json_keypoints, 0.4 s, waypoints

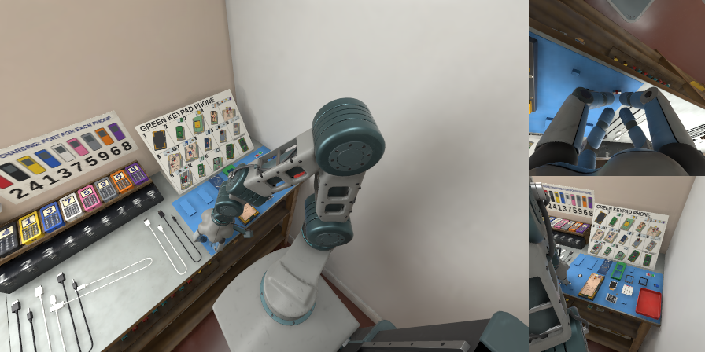R 335 114 32, 25 31 -92, 6 94 33, 19, tips 0 -19 158, 19 0 157, 0 19 158, -19 0 157. Base. Camera 4 119 666, 54 -37 -76, -57 -82 0
{"arm": {"points": [305.4, 76.7, 142.4, 334.2, 95.5, 25.8, 336.4, 132.5, 38.9], "thumb": [0.0, -19.2, 157.7], "index": [19.0, 0.0, 157.3], "middle": [0.0, 19.2, 157.8], "ring": [-19.1, 0.0, 157.2]}, "base": [0.0, 0.0, 0.000]}

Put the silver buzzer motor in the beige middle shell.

{"arm": {"points": [305.2, 76.4, 135.4, 334.0, 95.3, 18.8, 336.2, 132.1, 31.9], "thumb": [0.0, -19.3, 157.7], "index": [19.1, 0.0, 157.3], "middle": [0.0, 18.9, 157.8], "ring": [-19.2, 0.0, 157.2]}, "base": [0.2, 0.0, 0.000]}
